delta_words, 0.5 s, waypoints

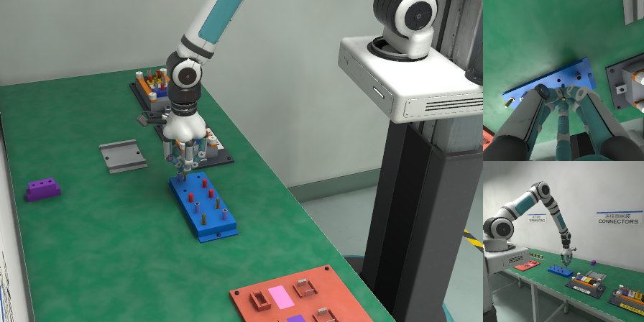R -109 793 1232, -1 100 0, 82 1 57, 1, tips 0 -9 145, 9 -2 146, 5 7 146, -5 6 146, -8 -3 146. Base. Camera 884, 2 53 85, 100 -3 0

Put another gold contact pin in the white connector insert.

R left 13 up 22 away 188 tipaway 0 open 38t500528478i462512461m476468460r523468462l538511461
